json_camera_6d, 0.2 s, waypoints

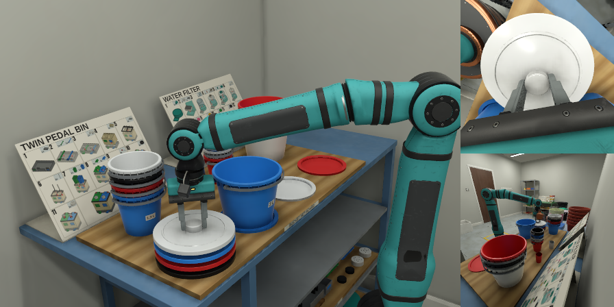R -91 175 1226, 4 93 37, -99 9 -12, 41. Camera 722, -4 -93 -37
{"arm": {"position": [-0.091, 0.175, 1.226], "rotation": [0.148, 0.361, -0.921, -0.988, 0.090, -0.123], "gripper": 0.041}}

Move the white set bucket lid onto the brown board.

{"arm": {"position": [-0.092, 0.163, 1.222], "rotation": [0.148, 0.361, -0.921, -0.988, 0.089, -0.124], "gripper": 0.028}}
